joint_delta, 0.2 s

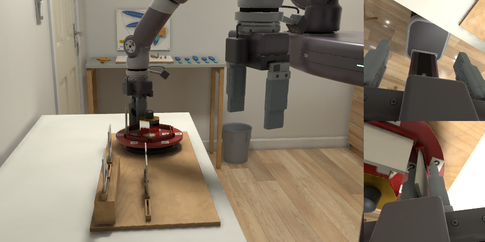R joints 52 65 27 50 1 39 -64, 366 -582 82, 0 1 -100, 19 -98 -1, 16. L joints -16 21 21 107 0 31 16, 404 89 273, 0 0 -100, 0 -100 0, 94. Torso joints 847. Base. Camera 771 620 444, -40 -87 -28, -91 41 1

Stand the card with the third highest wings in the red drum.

R501495501503502500497500 L500500500501500499499500 B500500500
